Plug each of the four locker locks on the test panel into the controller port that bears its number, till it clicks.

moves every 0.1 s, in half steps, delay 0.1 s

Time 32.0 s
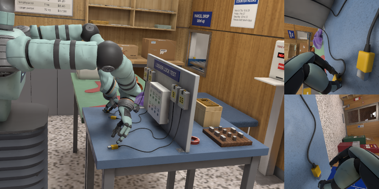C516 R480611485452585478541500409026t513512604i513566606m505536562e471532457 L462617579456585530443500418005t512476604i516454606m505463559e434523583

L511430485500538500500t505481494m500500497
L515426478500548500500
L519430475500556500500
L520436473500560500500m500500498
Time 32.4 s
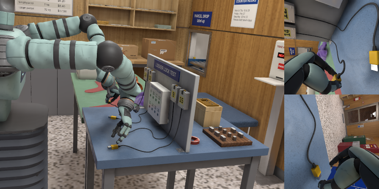C516 R480611484452585478541500409026t513512604i513566606m505536562e471532457 L465603576466585541423500437005t512476604i514454605m505463556e430512586

L521444474500560500500
L522452472500560500500
L523462470500562500500i504519492m500499498
L523468470500564500500
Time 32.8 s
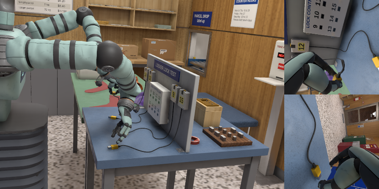C516 R480611485452585478541500409026t513512604i513566606m505536562e471532457 L471590570488585552402500479005t513476604i514454605m505463554e425505593

L523474470498564499500
L525482471498564499500
L525490471500564500500
L527496470500564500500
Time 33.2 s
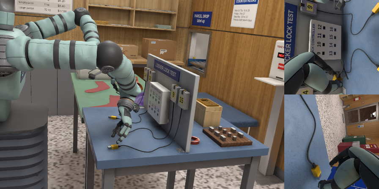C516 R480611485452585478541500409026t513512604i513566606m505536562e471532457 L478585563514585551404500528006t514476604i513453606m505462553e419507603

L530506469498564499500
L533514468498564499500
L536524469498562499500e507524503
L542538472497560501500e518518488
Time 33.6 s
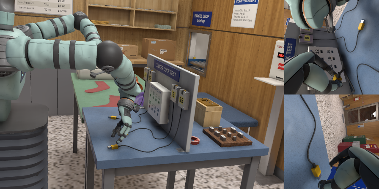C516 R480611485452585478541500409026t513512604i513566606m505536562e471532457 L485586556537584539429500570006t514476604i513453606m505462553e417512610

L547546474497554501500e534516469
R498498499 L551550480498544499500
L552546489498530499500
L549534496500518500500
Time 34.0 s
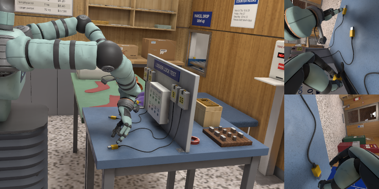C516 R480611485452585478541500409026t513512604i513566606m505536562e471532458 L496596550549585520462500593006t514476604i513453606m505462553e423515603

L538518503500510500500
L523504503
L510500502
L503498503t501481493
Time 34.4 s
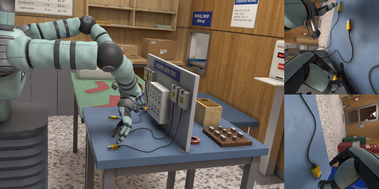C516 R481611485452585478541500409026t513512604i513566606m505536562e471532458 L506601549551585515471500596006t514476604i513453606m505462553e429515592

hold
hold
L496498498
hold
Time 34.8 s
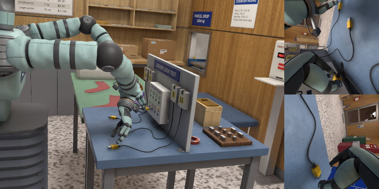C516 R480611485452585478541500409026t513512604i513566606m505536562e471532458 L506601550551585515471500596006t513476604i513453606m505462553e429515591

hold
L500498496499502497500
L502498494498502495500
L503498497
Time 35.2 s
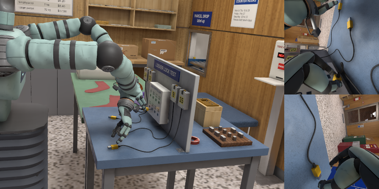C516 R480611485452585478541500409026t513512604i513566606m505536562e471532458 L507601549552584514472501596006t513476604i513453606m505462553e429516591

L504498500
L506498502
L506496502
L506496502
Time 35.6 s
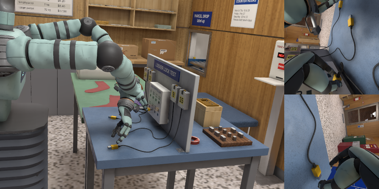C516 R480611485452585478541500409026t513512604i513566606m505536562e471532458 L508601549553584514472502596005t513476604i513453606m505462553e430517591

L505498504
hold
L504498502
hold
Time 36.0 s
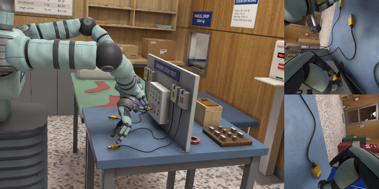C516 R480611485452585478541500409026t513512604i513566606m505536562e471532458 L509601550553584514472502596005t514476604i513453606m505462553e430517590

L501498503t499482494i504520491
Lt499478492i505524488
L506500507t501467485i507533479
L511500511t502466483i508534477
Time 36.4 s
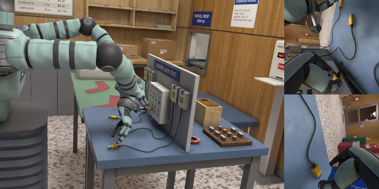C516 R480611485452585478541500409026t513512604i513566606m505536562e471532458 L509601550552584514472502596005t514476604i513453606m505462553e430517590

L515498511t502465482i508536476
L515498511
L517498511
L519498512
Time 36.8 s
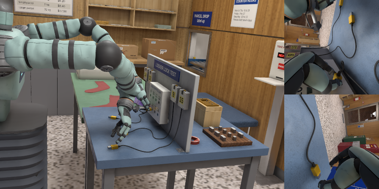C516 R480611484452585478541500409026t513512604i513566606m505536562e471532458 L511601551552584513472502596004t515475604i514453606m505462553e431517588

L519500512t502466483
L519502512
hold
hold
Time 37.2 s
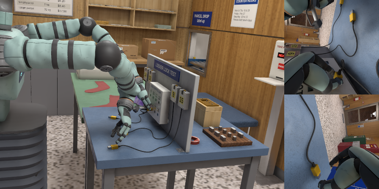C516 R480611484452585478541500409026t513512604i513566606m505536562e471532458 L512601551552584513472502596004t518474604i514453606m505462553e432517585

hold
L506500507
L499500502
L496500498
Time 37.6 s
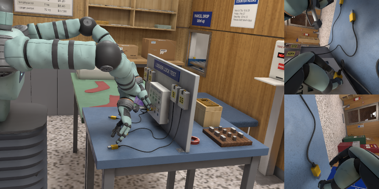C516 R480611484452585478541500409026t513512604i513566606m505536562e471532458 L512601551552584514472502596004t517474604i514453606m505462553e432517586

L494500498
L494498498
hold
hold
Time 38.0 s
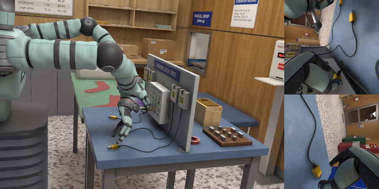C516 R481611485452585478541500409026t513512604i513566606m505536562e471532458 L512601551553584514472502596004t516474604i513453606m505462553e431517588

R499510497t500506500i500495500 Lt501481493i504520491
R502522496 L494496498t500499500i500500501
R502526496i500494500 L491490496t500501500i500499500
R499524497t500504500i500494500 L484480496500498500500t500501500i500499500
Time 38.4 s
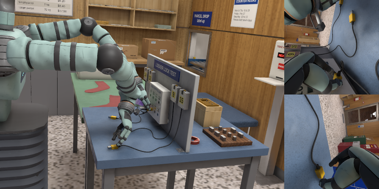C516 R481615484452585478541500409020t513516604i513563606m505536562e471534458 L511601551553584514472502596006t515476604i513451607m505462553e431517588

R496518498t500504500i500494500 L472462495500492500500t500501499i500499499
R496508498i500494499 L462452497500482500500t501502499i500498499
R496502500t500504500i500494499 L454456507500466500500t499508500i499489499m500501503
R497500501t500504500i500494500 L449464520499452502500t498512501i499485500m500502504
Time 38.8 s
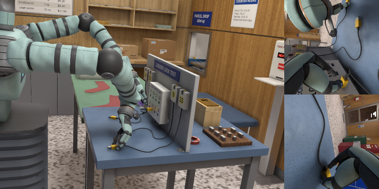C516 R481619484452585478541500409013t513520604i513556605m505536562e471537459 L505593550551584520462502592009t516477603i513450606m505462553e427512594

Rt500504500i500496500 L452474532500444500500t498512501i500485500m500501506
Rt500504500i500496500 L456484538502442501500t498507501i500490500m500500503
Rt500504500i501495500 L457490541502440501500t499502500m500499505
Rt500504500 L459496542502440501500e498490499
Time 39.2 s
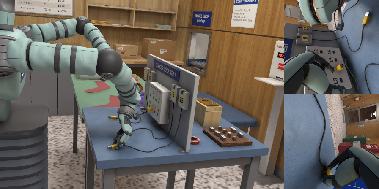C516 R481619484452585478541500409007t513524604i513551605m505536562e471538459 L494589558537584539427501568028t513489605i513434606m505464558e420517608

Rt500504499i500496499 L460500544502440501500m500500504
R498496499t501511497i502490496m500500498 L460500544502438501500
R498484499500496500500t501513496i502488495m500500497 L460504546501438503500
R499470502500490500500t501508497i501493497 L460506546501438503500
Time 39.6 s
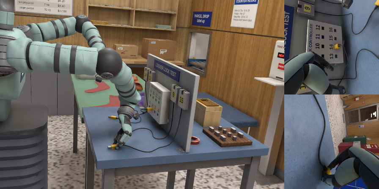C516 R481618484452585478542500409005t513525605i514549605m505537562e471537459 L485589569516585551404501528028t513488604i513433606m505463562e420515608

R498452510500476500500m500500497 L460506544502438501500e512486475
R499436517500462500500m500500497 L460506544502438501500
R501432524500450500500 L461506542501438503500
R501436530500440500500 L460508544501438503500
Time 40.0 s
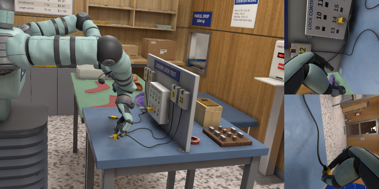C516 R482607487458585468561500421005t513526604i513550605m505537558e470528460 L476591579491585552402501481028t513488604i513433606m505464563e421512604

R502440533500436500500i501492497m500500497e488444514 L461508542501440503500
R503446536500434500500t501510498i502490497e487452510 L463508539499442502500
R503454536500434500500t501512497i502489496e485458509 L470504531502450501500
R503456536500434500500t501514496i502487495m500500498e486458503 L475502524502460501500
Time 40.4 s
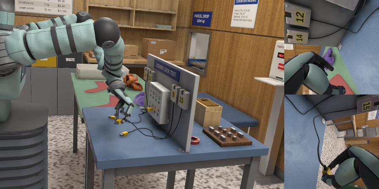C516 R483595494479585452592500460005t513526604i513549605m505537555e468515464 L467593587469585542419500441028t513488604i513433606m505464563e422510601

R503464536500434500500t501515495i502485494e489466495 L481504516500472500500
R505468536500434500500t502517494i503483493m500501498e491472490 L490498509500484500500
R506472537500434500500e494478482 L496496505
R506478537500434500500
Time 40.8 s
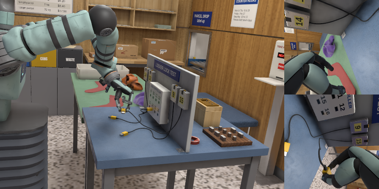C516 R485588503506585447599500511004t513526604i513549605m505537553e465506463 L464594590462585536431500427028t513488604i513433606m505464563e423509599

R506484537502432501500i503482493
R508486538502432501500
R510492539503432499500
R510496539503434499500
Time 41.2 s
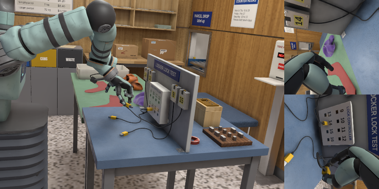C516 R488585512531585457580500560003t512527604i521548605m505538553e464503457 L464594590461585536431500427028t513488604i513433606m505464563e423509600

R512502539502434501500t505517494i495483491
R516508539502432501500t507517494
R518514540502432501500t508517494i495483491
R519520542502434501500t510517494
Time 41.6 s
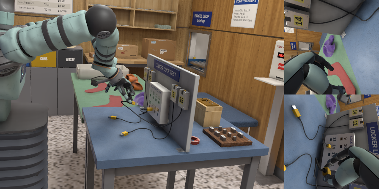C516 R492586522549585479540500592003t510527603i520547605m505538553e466507448 L464594590461585536431500427028t513488604i513433606m505464563e423509600

R524528547502436501500
R529536546502438501500
R531544545502446501500i499483492
R536546543502456501500
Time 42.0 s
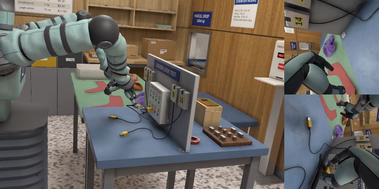C516 R498593533553585504492500600005t516526604i517548605m505538553e468513447 L464594590461585536431500428028t513488604i513433606m505464563e423509600

R540538534502470501500
R540524525502482501500
R528512516500492500500
R517502507
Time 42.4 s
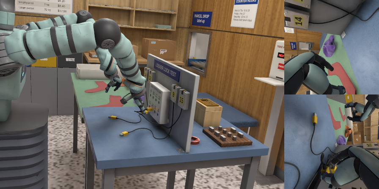C516 R507601541550585515472500596005t518526604i517548605m505538553e468515461 L464594591461585536431500428028t513488604i513433606m505464563e423509599

R508498501t500513496i498488495
Rt498508498i497493497
hold
Ri500494498
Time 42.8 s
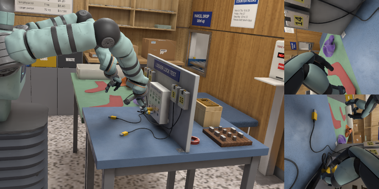C516 R509602541550585515472500596005t517525604i513549605m505538553e468515465 L464594590461585536431500428028t513488604i513433606m505464563e423509599

hold
hold
hold
R494498498
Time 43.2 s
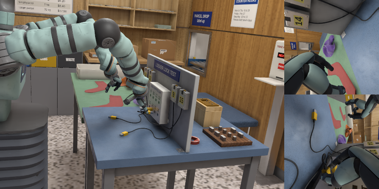C516 R509602541550585515472500596005t516526604i513550605m505538553e468515464 L464594590461585536431500427028t513488604i513433606m505464563e423509599

hold
Rt498508498
hold
hold
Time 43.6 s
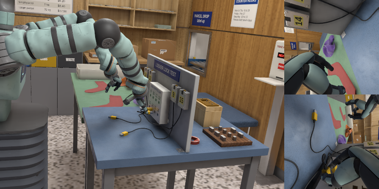C516 R508602541550585515472500596005t515526604i513550605m505538553e468516464 L464594590461585536431500427028t513488604i513433606m505464563e423509599

hold
hold
R500496500498494495500
R504496502497490492500
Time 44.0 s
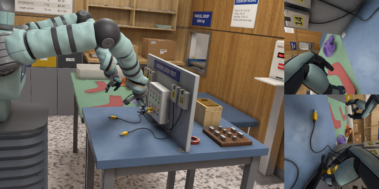C516 R508602541551585515471500596005t514526604i513550605m505538553e468516464 L464594590461585536431500427028t513488604i513433606m505464563e423509599

R504498502495488491500
R504498502495490491500
R504496502498494495500
R504496502
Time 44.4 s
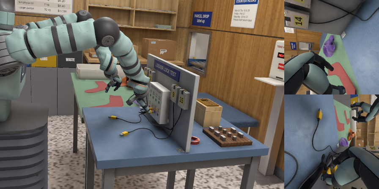C516 R510602542554582516464505593005t514526604i513550605m505538553e467515467 L464594591461585536431500427028t513488604i513433606m505464563e423509599

R506496502
R508496501
R506498500
R506498500t498509497i501491497
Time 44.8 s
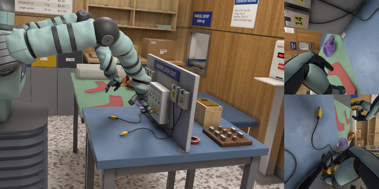C516 R512601543554582517463505593005t515526604i513550605m505538553e466515469 L464594590461585536431500428028t513488604i513433606m505464563e423509599

Rt498510497i502489496
Rt498512496i502487495
Rt498514496i503485495
Rt498516495i503484494
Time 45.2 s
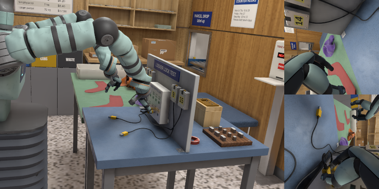C516 R512601543554582517463505593005t515526604i513549605m505538553e466515470 L464594590461585536431500427028t513488604i513433606m505464563e423509599

R505498498t499521492i504479490
R509498499t501531485i506469482
R513500499t501533483i506468480
R517500501t501534482i507467479
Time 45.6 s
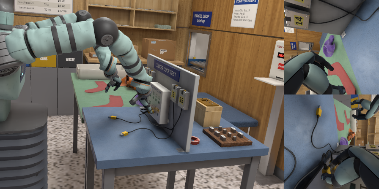C516 R513601543554582517463505593004t515527604i513549605m505538553e466515470 L464594590462585536431500428028t513488604i513433606m505464563e423509599

R518500499
R520500499
R522500500t501533482
R523500501
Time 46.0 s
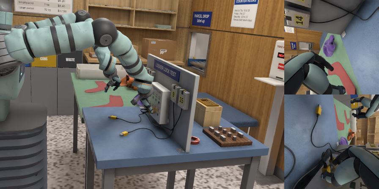C516 R514601543554582517463505593003t517528604i514549605m505538553e466516472 L463594590462585536431500428028t513488604i513433606m505464563e423510599

R522502500
hold
R514502497
R514500497
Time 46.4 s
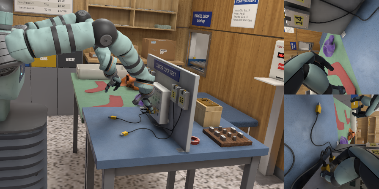C516 R515601543554582517463505593002t520529603i514550605m505538553e466516473 L463594590462585536431500428028t513488604i513433606m505464563e423510599

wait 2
R518500499
R520500499
R520500499
R522502498
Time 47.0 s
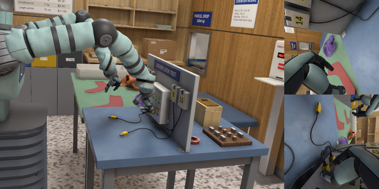C516 R516601543554582517463505593002t520529603i514550605m505538553e465517474 L463594590462585536431500428028t513488604i513433606m505464563e423510599

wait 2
R518502499
hold
R516502498
R510500497
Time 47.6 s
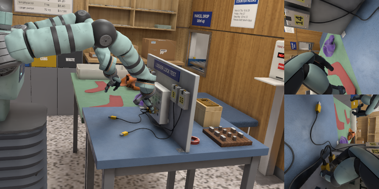C516 R516601544554583517462505593002t521529603i514550605m505538553e465517475 L463594590462585536431500428028t513488604i513433606m505464563e423510599

R503500499
R500500500
R496500498
R496498498
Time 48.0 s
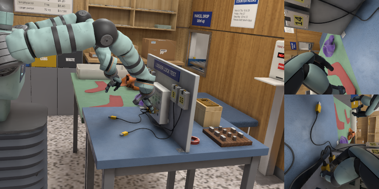C516 R516601544554582517463506593002t520529603i513549605m505538553e466516473 L464594590461585536431500428028t513488604i513433606m505464563e423510599

R496498498
hold
hold
hold
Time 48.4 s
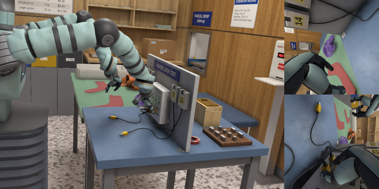C516 R516601543554582517463505593002t519529603i513549605m505538553e466516472 L464594590461585536431500427028t513488604i513433606m505464563e423509599

Rt499517493i503482492 L500498496500498500500
R496498500t501500500i500499500 L499502491500496500500
R492490499t500499500i500501500 L501504487500496500500
R485478494500502500500t500499500i500502500 L503506482500494500500
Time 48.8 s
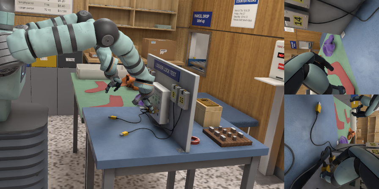C516 R515601543555582517464505593005t519527604i513550606m505538553e466516472 L464595589461585536432500426028t513488604i513433606m505464563e424510598

R473462487500510500500t500499499i500502499 L505506476500490500500
R465452475500520500500t500498500i500502500 L506508470500488500500
R469456455502534501500t497492500i499508500m500499503 L509510463500484500500
R476466438501548503500t496487501i500513500m500498504e508490417 L512512455500482500500
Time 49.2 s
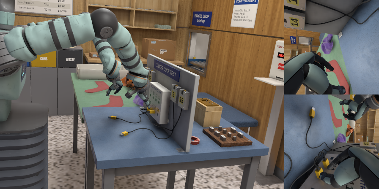C516 R510593540556582510474505597008t519525603i513553605m505538553e465508466 L466597584458585532439499421028t513488604i513433606m505464563e427511593

R485478427501556503500t495488501i500513500m500499506e505498431 L517514449501480498500
R491486423502558501500t496492501m500500505e502502442 L518516445501478498500
R496492420502560501500t497496500m500500505 L517522442500476500500
R498496419501560503500m500500504 L516528440500476500500
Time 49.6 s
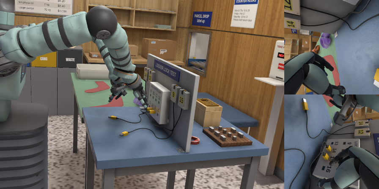C516 R507589522555583488517503599026t514513605i513566605m505536559e466507448 L470601572453585525453500412028t513488604i513433606m505464563e433516580

R498498419501560503500 L512534449500478500500
R498500419500560500500 L510538461498484499500
R500502420500560500500 L505532478499490497500
R499504422500560500500 L501520492e503532493
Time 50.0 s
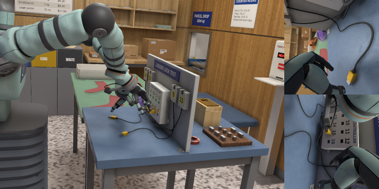C516 R507589504543584467558502581027t513512604i513567605m505536562e465506442 L473609561449584518467500406028t513488604i513433606m505464563e437526567

R499504422500560500500 L498508499e503524503
R499504422500562500500 Le501510503
R498508421500562500500
R499506424500562500500 L497496501500500500500
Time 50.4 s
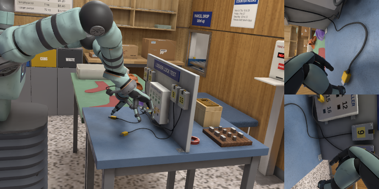C516 R506591486524585453588501547027t513512604i513567605m505536562e464505439 L473612560450585517467500405028t513488604i513433606m505464563e438530567

R498506426500560500500
R498508430498558499500
R496506440498550499500
R496504453498540499500
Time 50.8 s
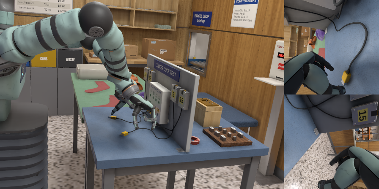C516 R505593470502585448600500504027t513512604i513567605m505536562e464505437 L473612560449585517467500405028t513488604i513433606m505464563e438530567

R497502471500528500500
R498500484501516498500
R497498492498508499500
hold
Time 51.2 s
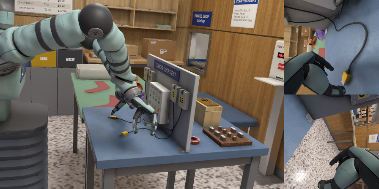C516 R505594463493585448599499486027t513512604i513567605m505536562e464506436 L473611560449585517467500405028t513488604i513433606m505464563e438530567

hold
hold
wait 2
R498496504 L498498504
hold
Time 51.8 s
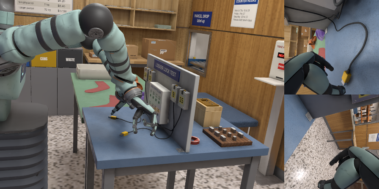C516 R505594463492585448599500485027t513512604i513567605m505536562e464506437 L473612560449585517467500405028t513488604i513433606m505464563e438530567

hold
hold
L497508501500498500500t499495500i500505500
L497520501498496499500
L499526502t500495500i500505500
